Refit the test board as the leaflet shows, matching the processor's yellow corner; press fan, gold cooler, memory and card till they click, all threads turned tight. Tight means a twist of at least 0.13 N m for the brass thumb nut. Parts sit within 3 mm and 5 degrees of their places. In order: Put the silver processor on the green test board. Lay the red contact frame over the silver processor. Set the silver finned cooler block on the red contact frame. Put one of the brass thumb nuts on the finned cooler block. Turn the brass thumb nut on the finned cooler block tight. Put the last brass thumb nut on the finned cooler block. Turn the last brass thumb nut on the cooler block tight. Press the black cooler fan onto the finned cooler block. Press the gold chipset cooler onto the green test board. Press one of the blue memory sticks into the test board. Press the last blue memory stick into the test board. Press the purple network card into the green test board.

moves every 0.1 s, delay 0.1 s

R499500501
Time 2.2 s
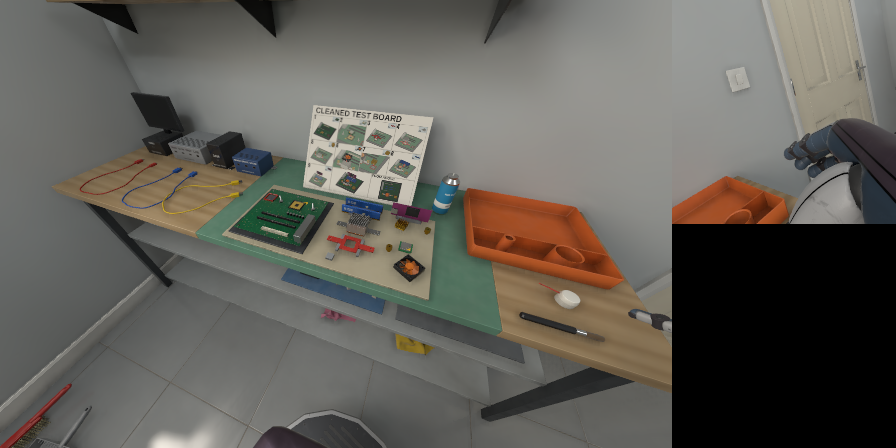C543 R611567283511545589597475501081t513490603i518589604m503590605r489590602l476588586e606566182 E537543

R499498501
R499495500e499495499
R499490500e499489498
R499485500e500483498
R499480501e500481499
R499476501e500478500
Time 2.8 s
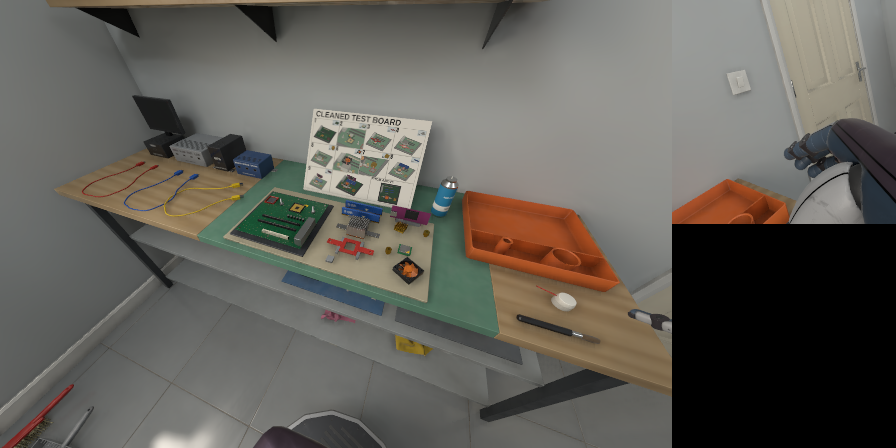C543 R611567283511545589597475501081t513490603i518589604m503590605r489590602l476588586e606566182 E537543

R499472501e500475500
R499472500e500474499
R499476500e500476499
R499482500e499480499
R499481501e499480499
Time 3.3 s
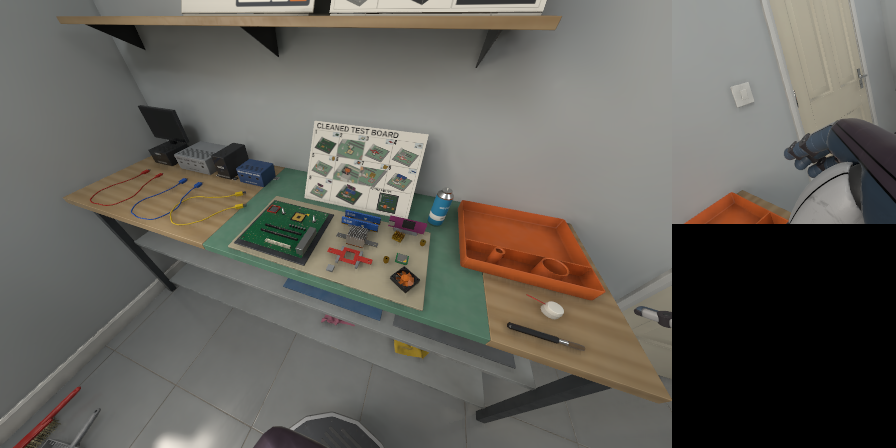C543 R611564283511545589597475501081t513490603i518589604m503590605r489590602l476588586e606564183 E537543

R499477501e500477499
R499478501e500478499
R499480500e499480499
R499480500e499479498
R498478501e500477499
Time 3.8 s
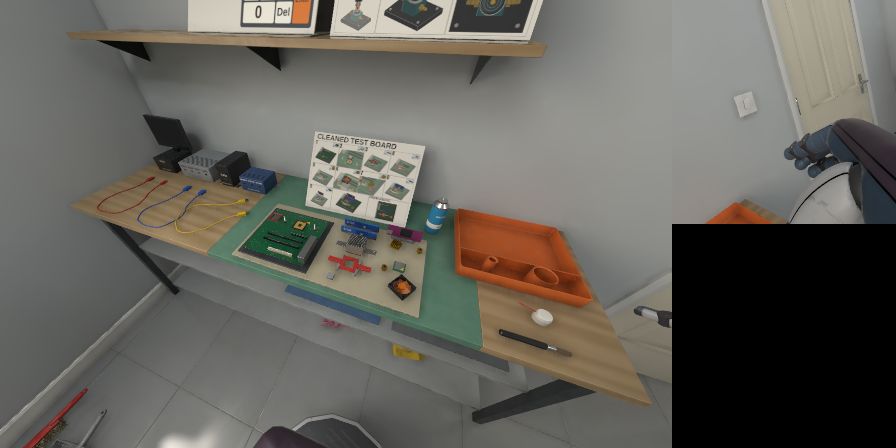C543 R611565283511545589597475501081t513490603i518589604m503590605r489590602l476588586e606564183 E537543

R498478501e500477499
R499478501e500478499
R499480500e499479498
R499479500e499478498
R499476501e500476499
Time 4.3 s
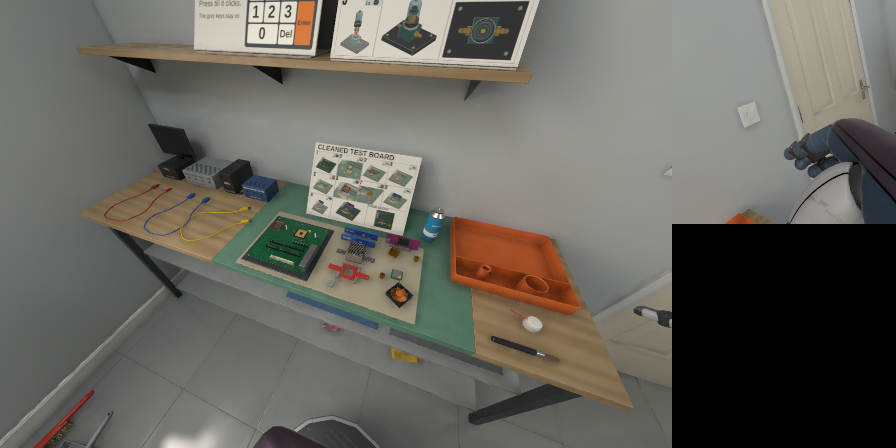C543 R611565283511545589597475501081t513490603i518589604m503590605r489590602l476588586e606565183 E537543

R499478501e500477499
R499479501e500479499
R499481500e499480498
R499480500e499479498
R498479501e500478499
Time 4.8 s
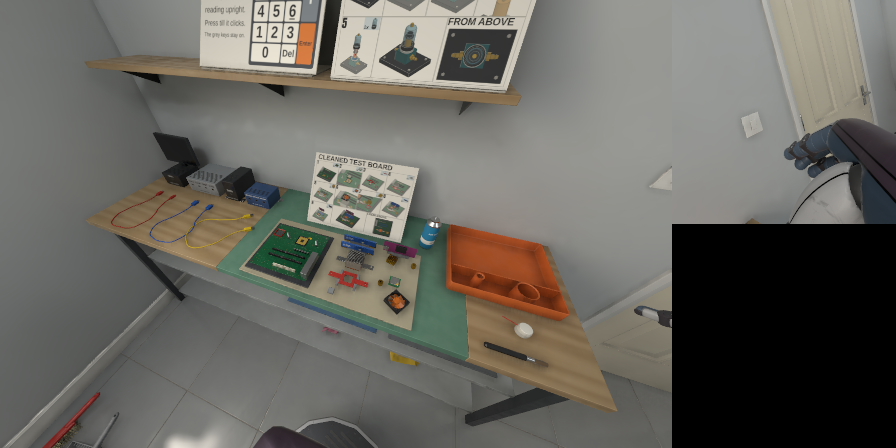C543 R611565283511545589597475501081t513490603i518589604m503590605r489590602l476588586e606564183 E537543

R498479501e500479499
R499479501e500479499
R499482501e499481498
R499484501e499480498
R499488500e499483497
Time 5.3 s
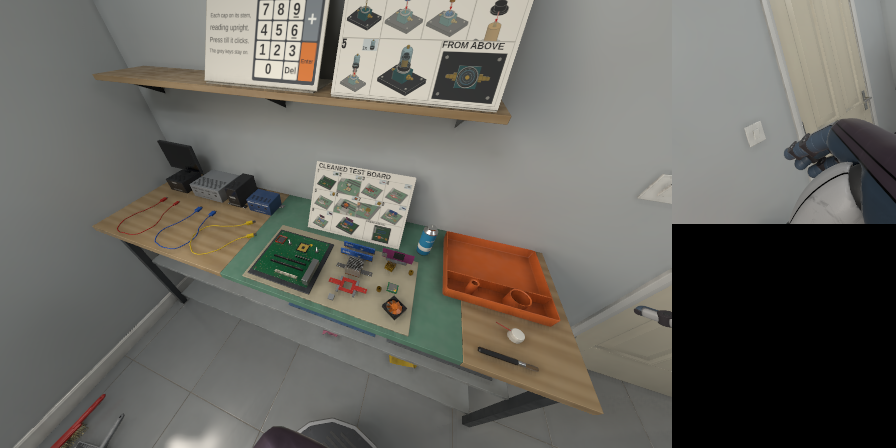C543 R611565284511545589597475501081t513490603i518589604m503590605r489590602l476588586e606564183 E537543

R499493500e499490498
hold
hold
hold
hold
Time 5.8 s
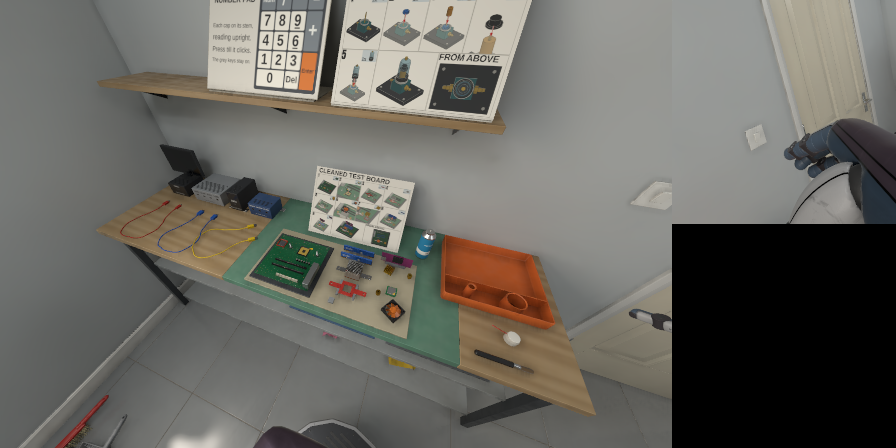C543 R611566283511545589597475501081t513490603i518589604m503590605r489590602l476588586e606566182 E537543

B500501501
B502506507
R498500501 B506514518
R497500504 B510524530
B514534542
B517541551
